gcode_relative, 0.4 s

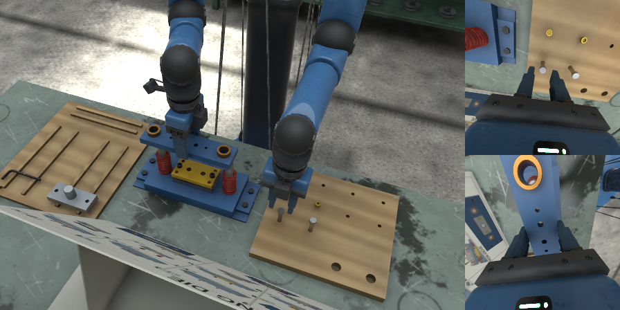R 501 -99 137, 0 -1 -100, -99 13 0, 56. L 571 137 71, 0 0 -100, 14 99 -1, 33. Base. Camera 1111 138 842, -64 -14 -75, -22 98 1

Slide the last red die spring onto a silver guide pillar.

T1 G91 G1 X-0.9 Y10.7 Z-0.8 A0.0 B0.0 C0.0 S45.9
T2 G91 G1 X0.9 Y1.2 Z-1.2
